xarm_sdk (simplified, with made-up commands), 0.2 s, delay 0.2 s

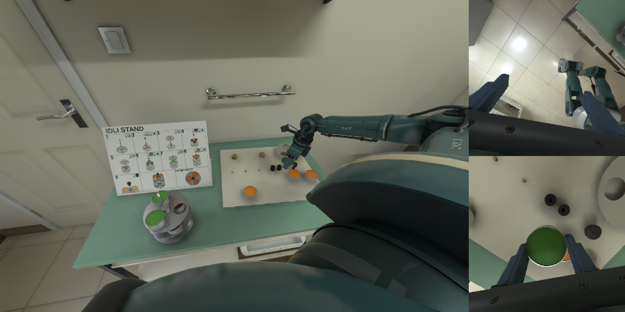R 380 -533 116, 17 6 -98, 35 -94 1, 54. L 277 401 502, 0 0 -100, 0 -100 0, 110. Base. Head -34 41. Camera 98 -47 597, 62 -42 -66, -56 -83 0
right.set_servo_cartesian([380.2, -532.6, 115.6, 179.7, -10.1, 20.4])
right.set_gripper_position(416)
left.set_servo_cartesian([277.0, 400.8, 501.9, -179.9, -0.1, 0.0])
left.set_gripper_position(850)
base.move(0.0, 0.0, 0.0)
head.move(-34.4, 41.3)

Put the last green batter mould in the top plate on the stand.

right.set_servo_cartesian([393.4, -427.6, 129.3, 180.3, -10.3, 32.4])
right.set_gripper_position(340)
left.set_servo_cartesian([277.2, 400.8, 501.8, -180.0, -0.1, 0.0])
head.move(-34.3, 41.3)
